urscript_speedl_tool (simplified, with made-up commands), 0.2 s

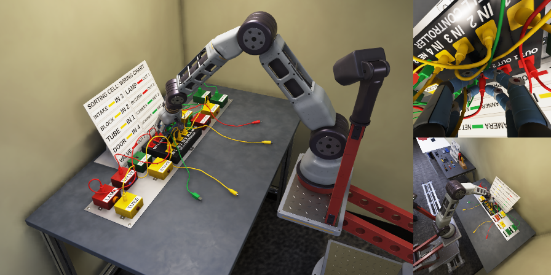R -187 849 1208, -25 90 35, -80 1 -60, 4, tips 18 -10 147, 18 10 147, -18 12 147, -18 -12 147. Base. Camera 930, -1 60 80, 100 2 0

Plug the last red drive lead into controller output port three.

speedl(in_tool([-0.009, 0.013, 0.000, 0.00, 0.00, 0.00]), a=5)
rq_move(247)
set_thumb([0.000, 0.000, 0.000])
set_index([0.000, 0.000, 0.000])
set_middle([0.000, 0.000, 0.000])
set_ring([0.000, 0.000, 0.000])
set_base([0.000, 0.000, 0.00])
